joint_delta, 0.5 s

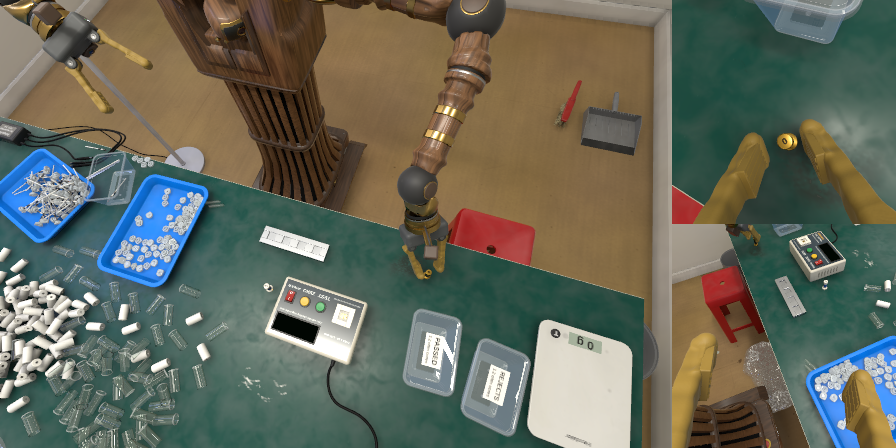R joints 130 49 67 126 119 32 15, 399 -41 317, 22 74 -64, 82 -49 -28, 100. L joints 115 77 38 90 -120 -44 -110, 486 607 43, 43 34 -83, 62 -79 -1, 28. Torso joints 324. Camera 710 538 757, -34 -20 -92, -33 94 -9

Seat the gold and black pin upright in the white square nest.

R500500500500501500499500 L481485495482501524511500
